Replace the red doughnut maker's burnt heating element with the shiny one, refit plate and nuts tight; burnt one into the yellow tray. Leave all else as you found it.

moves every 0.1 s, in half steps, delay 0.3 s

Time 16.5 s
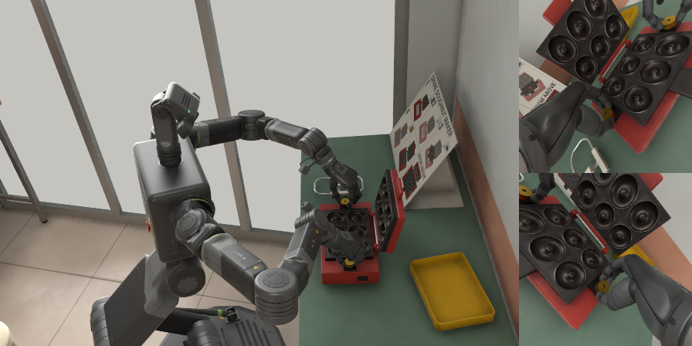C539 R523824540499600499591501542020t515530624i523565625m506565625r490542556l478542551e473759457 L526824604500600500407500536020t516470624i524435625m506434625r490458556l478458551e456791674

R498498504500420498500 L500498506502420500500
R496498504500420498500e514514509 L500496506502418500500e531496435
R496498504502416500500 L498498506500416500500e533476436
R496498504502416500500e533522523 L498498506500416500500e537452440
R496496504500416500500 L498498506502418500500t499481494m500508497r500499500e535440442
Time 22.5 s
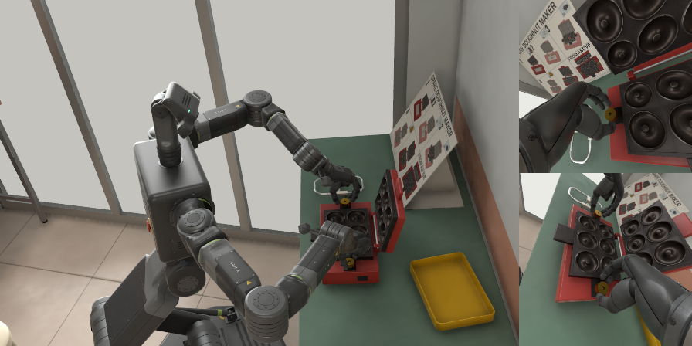C539 R523823541499600500561501579030t515525623i524569625m505569624r490541558l478541552e469766455 L527823605500600501401500488033t516478624i524429625m506429625r490460562l479461556e461770672

R500496502498592498500r500500502l501499503 L498496500498594498500l500500502
R500498502498592500500r500500502l501499503 L498496500498592498500
R500498502498590500500r500500502l500500502 L498496500498590498500
R498498500498592500500r500500502l500500502 L498496500498592500500l501500501
R498498500498594500500r500500502e571496577 L498496500498594500500e522542459
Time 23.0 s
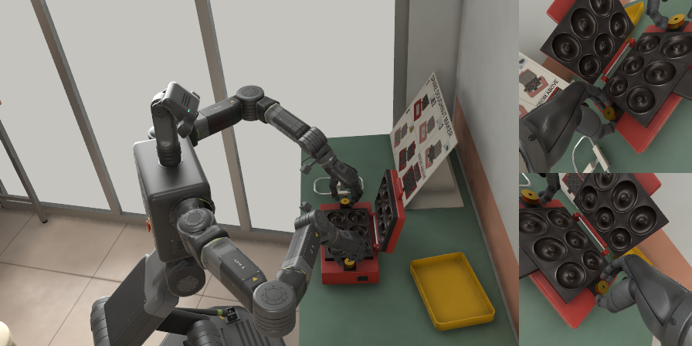C539 R523823541500600500597500524032t515523624i524570625m506570625r490540562l479539556e476766459 L527823605499600501415499553033t515478624i524429625m506429625r490459566l478461558e457770679

R496500500498594500500t500503500m500498500r500501502l500500502 L498496500498594500500t499497500i500502500m500503500e531548441
R496500502498588500500t500508500i500494501m500495500e555492576 L496502500500588500500t499492500i500508500m500508500
R496504502498576502500t500505500i500490501m500495500e543482566 L496504500500576500500t500490500m500505500
R496502500498550502500t500505500i500495500m500495500 L496502500500550498500t500495500m500501500
R496500500t500501499i500498499m500499499 Lt500498499i499502499m500502499
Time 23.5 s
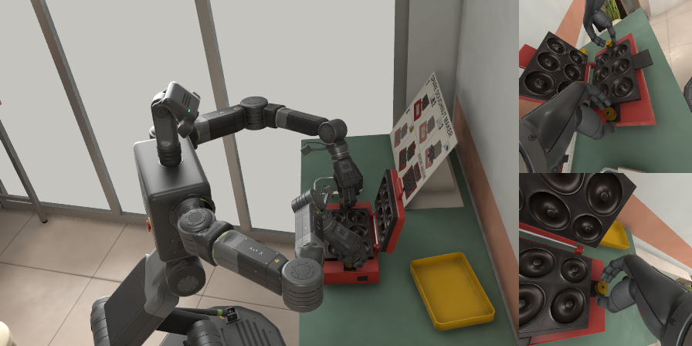C539 R523823541500600501586500449032t515524624i524570625m506570625r490540565l479539559e492766475 L527823605500600500475500597032t515477624i524430625m506430625r490460566l479461559e460779672

Rt501509497i499496498m500497498r500500499l501500499 Lt500490497i499505499m500507498r500500498l500500499
Rt502517495i499491497m499493497r500500497l501500497 Lt501482494i498509497m500510496r500500497l500500497
Rt503521493i498488496m499490496 Lt502480493i498511496m500512495
R496498500500488500500r500500497l501500497e496484496 L498498502500488500500t502480493i498511496r500500497l501499497
R498498500500464500500r500500497l501500497e485472477 L498498502500464500500i499511497r500500497
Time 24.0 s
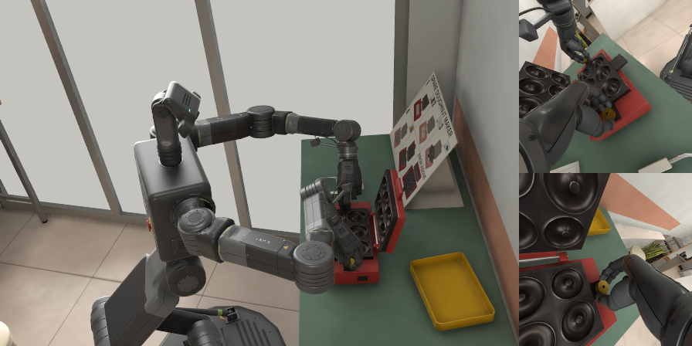C539 R523823541500600500563500422022t515529624i524565626m507566625r490540566l479539560e498764484 L527823605500600500512500599021t515471624i524435626m506434626r490460565l479461559e465780663

R498498500500438500500t502519494m500491497r500500497 L498498502500436500500m500511496l501499498
R498498500500416500500r500500497l500500498 L498500502500416500500r500500497l500500498
R498498500500406500500t501517495i498489497m500493498r500501497l500500498 L498500502500406500500
R498498500500404500500t501519494m500492497l500500498 L498498502500404498500r500499497l500500498
R498498502500406500500t501520494r500501498l500501498 L498498502500404498500
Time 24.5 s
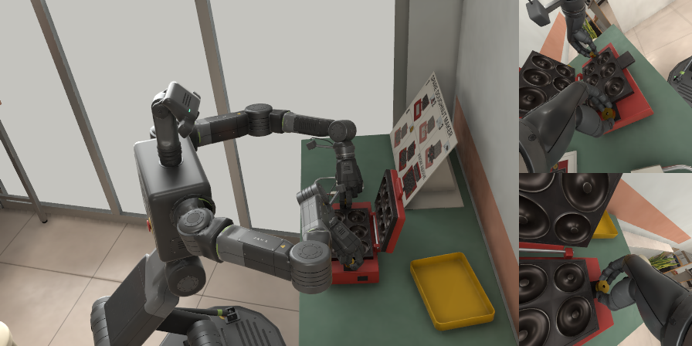C539 R523824541500600500582500442019t516530624i524564625m506565624r490540560l480539555e493760477 L527824605500600500483500599019t515470624i525436625m506435625r490460561l479460555e460781672

R498498502502408500500 L498500502500406498500e491488516
R498498502502408500500r499501499l500501499 L498500504500408500500r500499498l500499499
R498498500502408500500 L500500504498408500500
R498500502502408498500 L500498504500408500500
R498500502502410498500i498488496r500501499l500501499 L500498504500410498500r499499499l500499499
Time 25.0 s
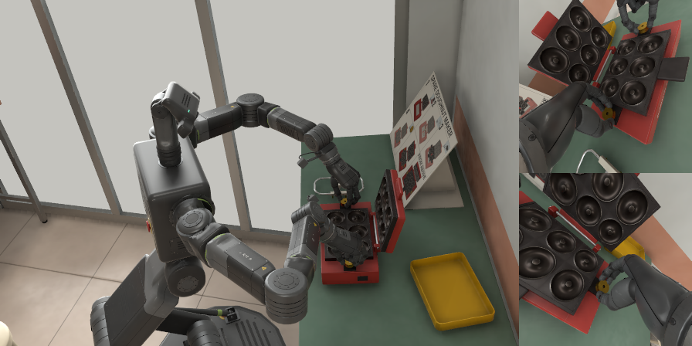C539 R523824541499600500598501517019t515530624i524564625m506565625r490541557l479540552e476764460 L527824604500600501418500558019t515470624i525436625m506435625r490459557l479460552e456777679

R498498502502414498500 L498498504500412500500
R498498502500416500500e500494500 L498500504500416500500e532500445
R498498502500416500500 L500500504500416500500
R498498504500414500500 L498498504502416500500
R498500504500414500500 L498500504500414500500
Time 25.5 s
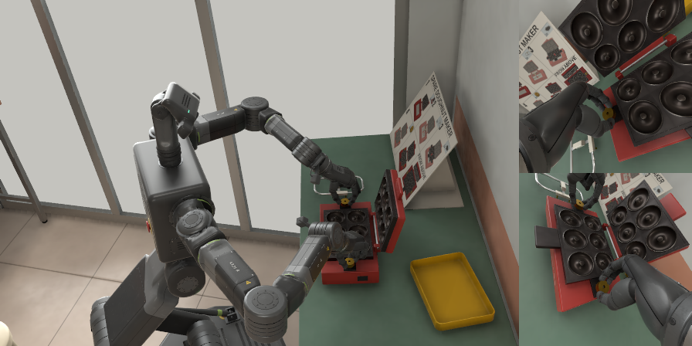C539 R523824540500600500561500579019t515530624i524564625m506565625r490542556l478541551e470765455 L527823604500600500401500487019t516470624i525436625m506435625r490457556l478458551e462778669

R498498504500416500500e541510530 L498500504500416502500e529488425
R498498504502418500500t501519494i499490497m500493498r500501500 L498500504500418502500t500480494i498509497m499509497e527464429
R496498504502438500500t500509498i499495499m500497499 L498498504502438500500t500490498i499504499m500504499e522456445
R496498504500464500500t499500500i499500500m500501500r500499500 L496498504502466500500t500499500i500499500m500499500e513468467
R496496504498504500500t500499500i500501500r500499500 L496496504500506500500t501500500e502468502
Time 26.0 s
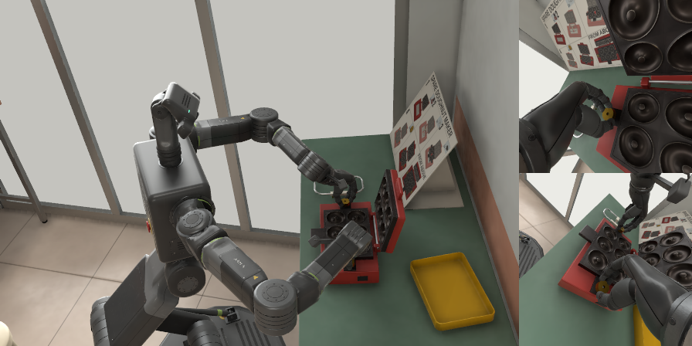C539 R523823540500600499502501600019t515530624i523564625m506564624r490542556l478541551e476764459 L527824604500600499428500431019t516471624i525437625m506436625r490457555l478458551e468779656

R496494502498544500500t500499500i500502500m500502500 L496496504500546502500t501500499i500498500m500498500e492468536
R496494500498574500500t500500499i500503500m500503500 L496494502500574502500t500501499i500497500m500497500
R496494500500586500500t500499499i500504500m500504500 L496494502500586502500t499501499i500496500m500496500
R496494502500588498500t500497499i500504500m500504500r500499502l501498502 L496494500498590502500t498502500i500495500m500495500r500501502l500501501
R498496502500588498500t500497500i500503500r500499506l500498505 L498496500498592502500t498503500i499496500r500502506l501502505
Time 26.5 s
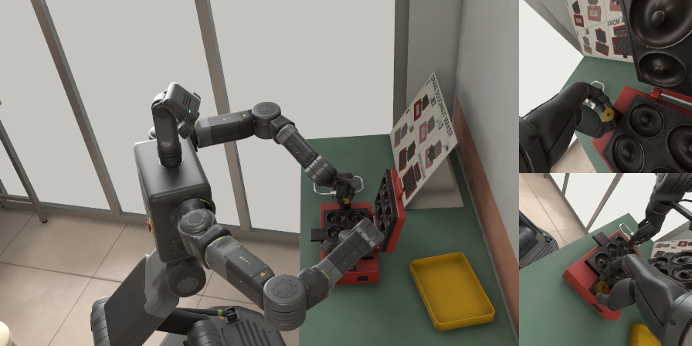C539 R523823541499600500492500600025t515526625i524565625m506566625r490542556l478541551e476766460 L527823605501600501435501424025t517475625i525435625m506435625r490457555l478458551e469769655

R498496502500586500500i500502500r500500505l500499504 L498498498498590500500t499502500r500501504l500502504
R498498502500586500500m501501501r500499503 L498498498498588500500r500501507l501502505
R498498500500588500500r500500502l501500502 L496498498498590500500l501501504
R498496502500592498500r500500502 L496496498498594500500r500500504l501500504
R498496502500594498500r500500503l500500502 L496496500498596500500r500500502l500500502e476502535
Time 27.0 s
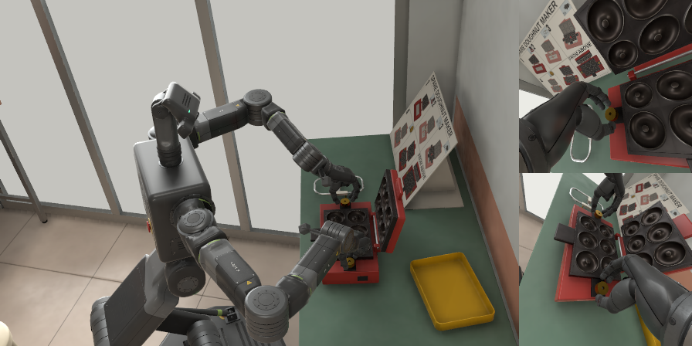C539 R523823541499600500555501584032t515523624i523570625m506570625r490541561l478539555e470766455 L527823605500600501402500479033t515478624i524430625m506429625r490459560l478460555e463769669

R498498502500594498500l500500502 L498496500498594498500l500500501
R500498500500590500500r500500502e562490549 L500496500498592498500
R500498500498588500500r500500502l500500502 L500496498498590500500
R500498502498590500500 L500494498498590500500
R498498502498592500500 L498498498498590500500e520546463
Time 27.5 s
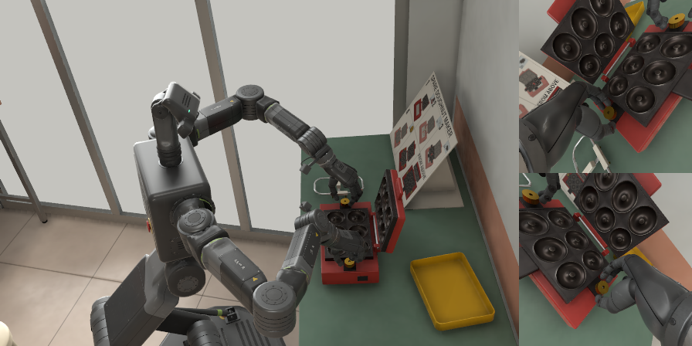C539 R523823541500600501599500516033t515522624i524571625m507571626r490541565l478539558e479766461 L527823605500600501419499558033t515478624i524429625m506429625r490460566l478461559e457771679

R496498500498594502500t500501500i500498500m500497500e566498581 L498496500498594498500t500499500i500501500m500502500e530558443
R496500500498588502500t500507500i500493500m500494500e555492576 L498500500498590500500t500494500i500507500m500507500
R496504500496578502500t500511500i500492500m500494500e545478568 L496502500498580500500t500489500i500510500m500510500
R496504500496554502500t500506500m500494500e530474553 L496504500500554500500t500496499i500502499m500502499
R496502502498526500500t501500500i500498500m500498499 Lt501492498i499502499m500502498r500500498l501500498
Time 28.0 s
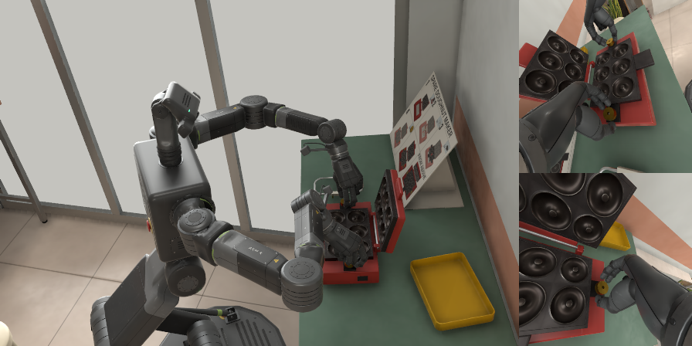C539 R523823541500600501587500451033t515523624i523570625m507570626r490541566l478539560e492765475 L527823605500600501474499596033t515478624i524429625m506430625r490460566l478461559e460778673

R496500502500486500500t502508497i499495498m499495497r500500498l501500499e496486496 L496502504502486500500t501484495i498505498m500505497r500500497
R496500500500452500500t503517495i499491497m499491496r500500497l501500497 L496500502502450500500t501484495i499507498m500507497r500500497l501500497
R496498500500424502500t502520493i498489496m499490496 L496500502500424498500t502483495i499510498m500510497r500500497
R496498502500410500500t501519494r500500497l501500497 L498500502500410498500i499510497r500500497l501500497
R498498502500402500500t500519494i498489497m500490497r500500497 L498498502500402498500r500500497
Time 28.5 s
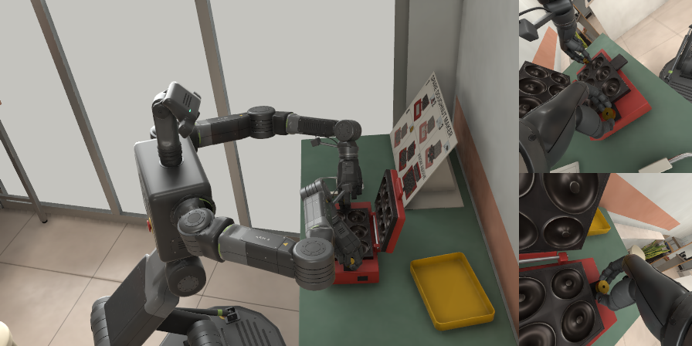C539 R523824541500600500568500427021t515529624i524564625m506565625r490541565l479539559e496760482 L527823605500600500505500600020t515470623i523435625m506434624r490460564l479461558e463781667

R498496502500402500500l500500498 L498500502500402500500r500500497l500500498e474494539
R498496500500404500500r500500497l500500498 L498500502498404498500r500499497l500500498
R498498502502404500500 L498500502498404498500
R496498502502404500500r500500497l500501498 L498500504500404498500
R496498502502406500500 L498500504500406500500r500499498l500499499
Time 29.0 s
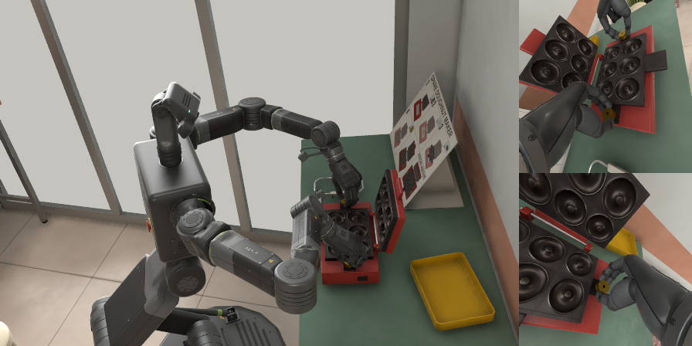C539 R523824541499600499600501493019t516530624i524564625m506564625r491540561l479540555e482762464 L527823604499600501435499576019t515470623i524436625m506435625r490460559l479461554e456780678

R496498502502410500500 L500500504500408500500
R498498502502414500500m500490496r499501498l500501498 L500498504500412500500
R498498502502414500500 L498498504502414500500r499499499l500499499
R498498502502416500500 L498500504502414500500
R498498502500414500500r500502499l500501500e521494513 L498500504502414500500t501486496i498507498m499507497r500498499l500499499
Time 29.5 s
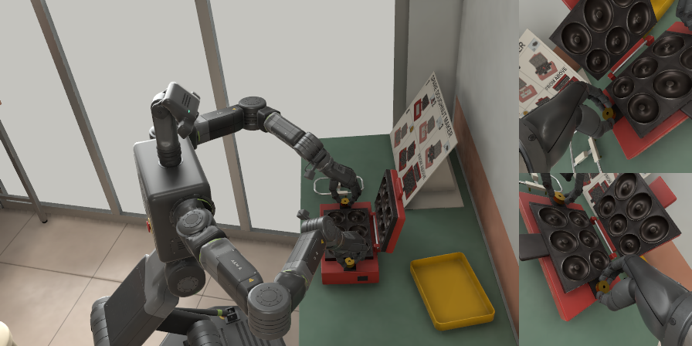C539 R523824541499600499576501565019t515530624i524564625m506564625r491540558l479541552e470765455 L527823604500600499400500509019t516470623i524436625m506435625r490459557l479460552e460780673

R498498502500414500500 L498498504502414500500t500488497i499506499m499506498
R498498502500414500500 L498500504502416500500t500485496i499507499m500507498l500499500e531488427
R496498502502418500500 L498500504500418500500t500483495i498508498e531464431
R496496504502426500500t500514496i499493498m500494498 L498500504500428500500t500487496i499506498m500505498e525452439
R496496504500452500500t500504499i500498499m500498499 L498498504502452500500t500496499i500501499m499501499e516460457
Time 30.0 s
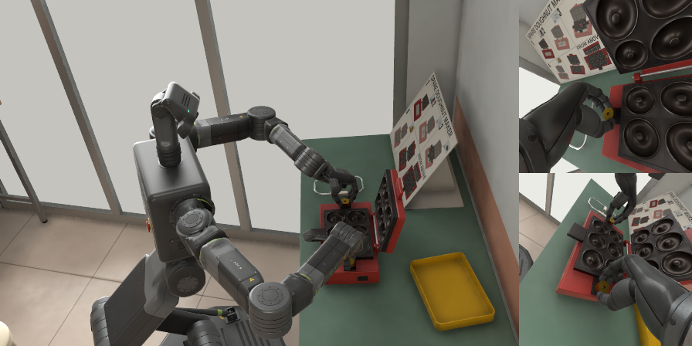C539 R523824540499600499523501597019t515529624i524563625m506564625r490543556l478542551e473764457 L527823604500600500415500448020t516471624i524435625m506436624r490457555l478459551e466781661

R496496504500482500500t500499500i500501500m500501500 L496496504502484500500t501500500i500499500m499499500l500501500e507468482
R496494502500526498500i500502500m500502500 L496496504500526500500t501501500i500498500m500498500e497470520
R498492502500560498500t500499500i500503500m500503500 L498494504500560500500t501501500i500497500m500497500
R496494500498582500500t500499500i500503500m500503500 L498494502500582500500t500501500i500497500m500497500
R496494500500588500500t500497499i500505500m500505500r500499502l500499501 L498494500500590500500t499502499i500496500m500497500
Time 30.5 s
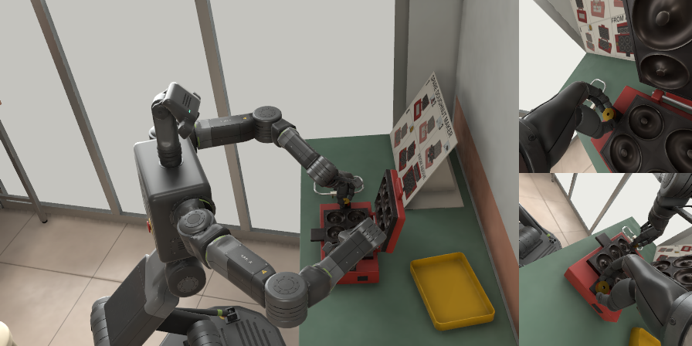C539 R523824541499600500475500597022t515527624i524564625m506564625r490543556l478542551e481764463 L527823604500600501449501414022t516473624i524436625m505436624r490457555l478458551e470773649

R498494502500588500500t501497500r500498504l500498503 L498494500500592502500
R498496502500586498500t500498500i500503500r500499503l501498506 L498496500498590500500t499501500
R498498502500584500500r500499506l500499504 L498496498498586500500m500498500r500502504l500500503
R498498500500584500500l500500502 L496498498498586500500m500498501l501501503
R498496500500588500500r500499505l500500502 L496496498500590500500i499499501r500502507l501502505
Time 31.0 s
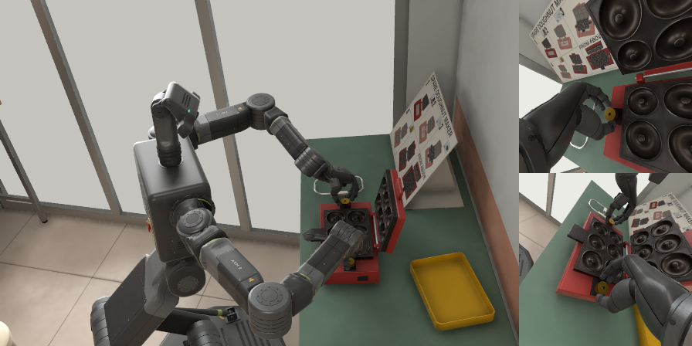C539 R523823541499600500535501594031t515523624i524569625m506570625r490542558l478541552e471765456 L527823605500600501409500458030t516476624i524431625m506432624r490457555l477459551e465769664

R498496502500592498500r500500502 L498496500498594500500t499501500r500501504l501501503e472500543
R500496502500594498500r500500502 L498496502498596498500m501500500
R500498502500592498500l501500501 L498496502498594498500r500500502l500500502
R500498502498590500500 L498496500498590498500
R498498502498590500500e575490571 L500494500498590500500r500500502
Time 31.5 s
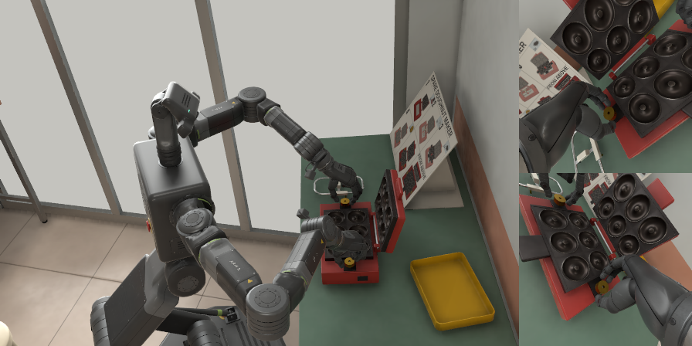C539 R523823541499600500592500540033t515523624i524571625m506571625r490540565l478540558e474765458 L527823605499600501407499537032t516477624i523429626m506429625r490459562l478461556e457770678

R498498502498594500500l500499501 L500496500498592500500r500500502l501500502
R498498500498596500500 L500496500498594500500e526548449
R498500500498594502500t500504500i500496500m501496500 L496498498498594500500t500496501i500506500m500505500
R496502500498584502500t500510500i500490500m501490500e549486574 L496502498500584500500t500491501m500510500
R496504500498566502500t500503500i500499500m500499500e537476562 L496504500500568498500t500490500i500507500m500505500
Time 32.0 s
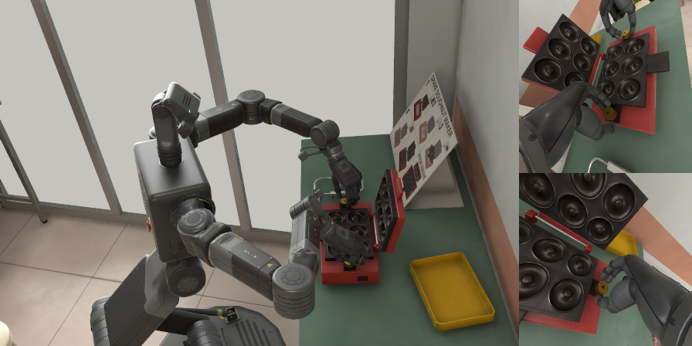C539 R523822541500600501594500465033t515523624i524571625m506571625r490540566l479539559e491763473 L527823605500600501459499591033t515477624i523429626m507429625r490459565l479461559e460777674

R496500502498538500500t501509498i499497499m499497498r500500498l500501498 L496502502500538498500t500494500i500502500m500500499
R496498502t502516495i499494498m499494497r500500497l501500497 L496500504500514500500t500493498i500504499m500504499
Rt502519494i499491498m500492497r500500497l501501497 Lt501486495i499508497m499509497r500500498l500500498
Rt502518494i499489497m500490497r500500497l501501498 Lt502479492i498512496m499513495r500500497
Rt502518494r500500497l501500498 Ll501500497
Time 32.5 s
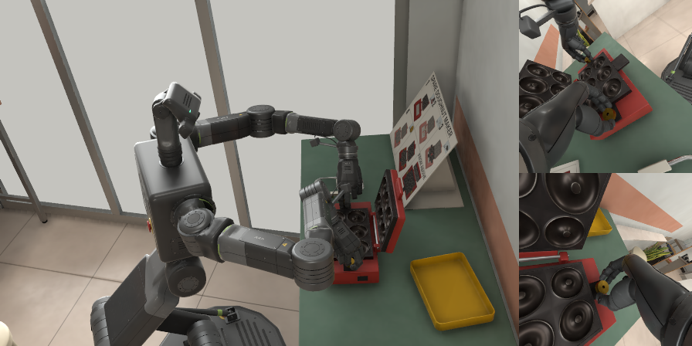C539 R523823541500600500563500422022t515529624i524566625m506566625r490540565l478539558e498760485 L527823605500600499511501599022t515471625i524434626m507434625r490459566l479461559e465780664

R498498500500478500500t502519494i498490497r500500497l500500498 L498498502500478498500t502481494i499510497m500511496r500500497
R498498500500452500500r500500497l500500498 L498500502500452498500t501486496i499507498m500509497r500500497l501499498
R498498500500426500500r500500497l500500498e461496442 L498500502500426498500m500508497l500500498
R498498502500412500500 L498500502500410500500t501483495i498508498m500510497r500500497l500500498
R498498502500404500500r500501498l500501498 L498500502500404500500t502481494i498510497m500511496l500500498
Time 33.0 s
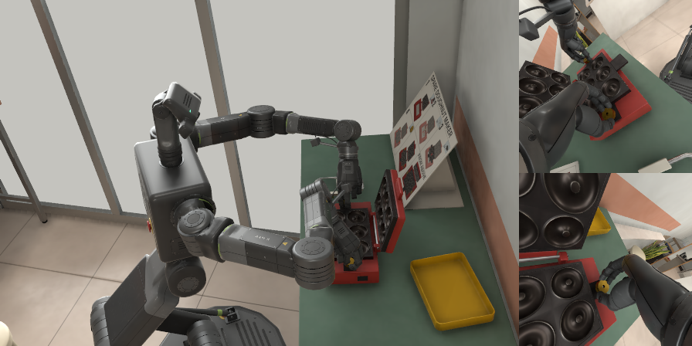C539 R523823541500600500569500428020t515530624i524564625m506564625r490540560l479540554e496760482 L527823605500600500503500600019t515470624i524436625m506435625r490459562l479461556e463780667

R498500502500404500500 L498500504500402500500t502479493i498511497m500512496r500499497l500499498e476488543
R498498502500406500500e429508427 L498500504500406498500l500499498
R498498502500408500500r499501499l500501499 L498500504498406498500r499499498e494496510
R498498502502408500500 L498500504500408498500l500499499
R498498502502408500500 L498500504500408500500
